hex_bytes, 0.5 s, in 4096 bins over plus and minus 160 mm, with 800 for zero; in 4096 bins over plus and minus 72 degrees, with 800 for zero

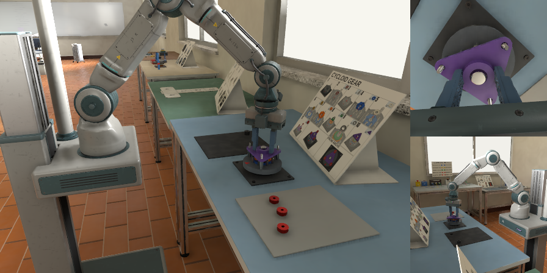R 177 359 836, 0 100 0, 87 0 -50, 41. Base. Camera 441, 0 36 93, 100 1 0

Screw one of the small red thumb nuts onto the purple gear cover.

7E08107B98008008007CC800800800
